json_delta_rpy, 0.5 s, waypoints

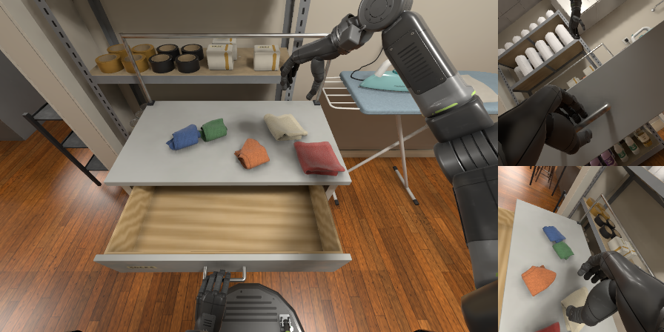R 574 -131 1113, 5 8 -100, 57 82 9, 56, tips 15 12 124, 21 82 125, 4 82 125, -12 83 121, -28 85 109. L 193 69 718, 81 -14 -58, -56 11 -82, 19, tips 16 -29 124, 21 -63 126, 4 -61 125, -13 -57 121, -27 -59 109. Base. Head 0 49. Camera 85 0 1387, 63 0 -77, 0 -100 0

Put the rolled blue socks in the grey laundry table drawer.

{"right": {"position": {"x": -0.1, "y": -0.1, "z": 0.1}, "thumb": {"thumb_x": 0.0, "thumb_y": -0.1, "thumb_z": 0.0}, "index": {"index_x": 0.0, "index_y": -0.2, "index_z": 0.0}, "middle": {"middle_x": 0.0, "middle_y": 0.0, "middle_z": 0.3}, "little": {"little_x": 0.0, "little_y": -0.6, "little_z": -0.1}}, "left": {"position": {"x": -19.5, "y": 7.7, "z": 14.3}, "rotation": {"roll": 0.0, "pitch": 1.1, "yaw": -6.2}, "grip": 0.36, "thumb": {"thumb_x": 0.0, "thumb_y": 7.0, "thumb_z": 0.0}, "index": {"index_x": 0.0, "index_y": -9.0, "index_z": -1.0}, "middle": {"middle_x": 0.0, "middle_y": -9.1, "middle_z": -0.2}, "ring": {"ring_x": -0.2, "ring_y": -15.0, "ring_z": 1.2}, "little": {"little_x": -0.7, "little_y": -14.9, "little_z": 0.1}}, "base": {"forward": 0.2, "left": 0.0, "turn_left": 0.0}}
